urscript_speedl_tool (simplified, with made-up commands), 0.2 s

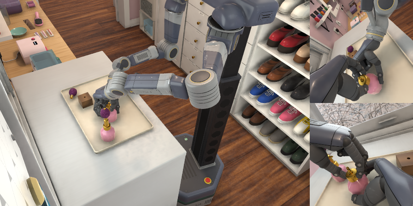R -169 902 847, 31 55 -78, -93 -1 -37, 51, tips 15 13 124, 24 79 126, 7 79 125, -10 44 56, -22 42 51. L -165 855 840, 0 100 1, 68 0 -73, 21, tips 14 -29 124, 24 -66 125, 6 -65 125, -10 -43 56, -22 -42 51. Base. Camera 936, 2 70 71, 100 -3 0

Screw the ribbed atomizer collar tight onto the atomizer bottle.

right: speedl(in_tool([0.000, 0.002, 0.001, -0.01, 0.01, 0.01]), a=5)
right: rq_move(159)
right: set_thumb([0.009, 0.000, -0.001])
right: set_index([0.000, 0.000, 0.000])
right: set_middle([0.000, 0.000, 0.000])
right: set_ring([0.000, 0.000, 0.000])
right: set_little([0.000, 0.000, 0.000])
left: speedl(in_tool([0.000, -0.004, 0.000, 0.00, -0.02, 1.60]), a=5)
left: rq_move(239)
left: set_thumb([0.000, 0.000, 0.000])
left: set_index([0.000, 0.000, 0.000])
left: set_middle([0.000, 0.000, 0.000])
left: set_ring([0.000, 0.000, 0.000])
left: set_little([0.000, 0.000, 0.000])
set_base([0.000, 0.000, 0.00])
